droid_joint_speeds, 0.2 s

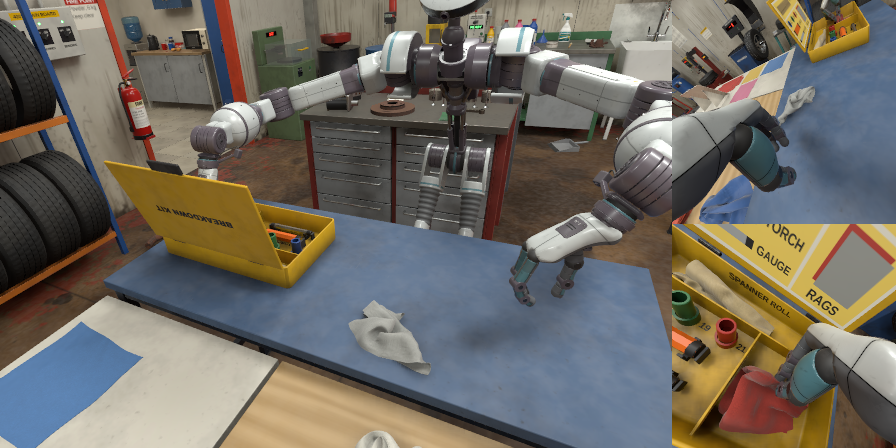R joints 81 65 -53 80 71 -71 12, 760 -568 60, -26 1 -96, 96 -2 -26, 0, tips 19 42 154, 30 61 154, 6 62 155. L joints 110 48 -84 62 114 -65 -52, 892 356 156, 0 -1 -100, -50 86 0, 40, tips 21 -28 153, 30 -88 155, 6 -88 154. Torso joints 456. Base. Camera 1564 294 668, -76 -41 -51, -44 89 -7

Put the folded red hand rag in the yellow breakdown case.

[-0.01, -0.04, 0.00, -0.06, -0.01, 0.02, -0.03, 1.00, 0.000, 0.000, 0.000, 0.000, 0.000, 0.000, 0.000, 0.000, 0.000, 0.00, 0.00, 0.00, 0.00, 0.00, 0.00, 0.00, 0.67, 0.000, 0.000, 0.000, 0.000, 0.000, 0.000, 0.000, 0.000, 0.000, 0.000, 0.000, 0.000, 0.00]
